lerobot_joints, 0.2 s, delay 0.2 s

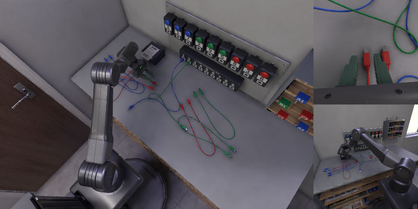R joints -32 71 43 138 -85 120, 648 253 52, 16 -69 -71, -97 -23 0, 26. Torso joints 529. Base. Camera 229 -345 1145, 25 37 -90, 66 -74 -12
{"j1.pos": -32.3, "j2.pos": 71.2, "j3.pos": 43.0, "j4.pos": 138.0, "j5.pos": -85.2, "j6.pos": 120.0, "grip.pos": 24, "t1.pos": 529.2, "forward.pos": 0.0, "left.pos": 0.0, "turn_left.pos": 0.0}

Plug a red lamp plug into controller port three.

{"j1.pos": -31.3, "j2.pos": 73.6, "j3.pos": 43.8, "j4.pos": 137.4, "j5.pos": -82.2, "j6.pos": 121.4, "grip.pos": 24, "t1.pos": 529.3, "forward.pos": 0.0, "left.pos": 0.0, "turn_left.pos": 0.0}
